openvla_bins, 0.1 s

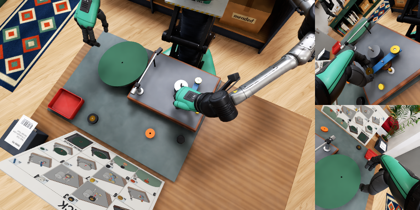R -206 -250 658, 6 30 95, -47 85 -24, 50, tips 15 14 124, 24 79 125, 6 79 125, -10 40 66, -22 39 60. L 108 -9 673, 8 30 95, 79 56 -24, 17, tips 16 -28 124, 25 -59 126, 6 -61 125, -11 -42 56, -22 -42 51. Base. Camera 1588, -6 -30 -95

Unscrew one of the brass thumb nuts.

128 128 128 128 128 128 133 128 128 128 128 128 128 128 128 128 128 128 128 128 128 128 128 128 128 127 118 99 6 128 128 128 128 128 128 128 128 128 128 128 128 128 128 128 128 128 128
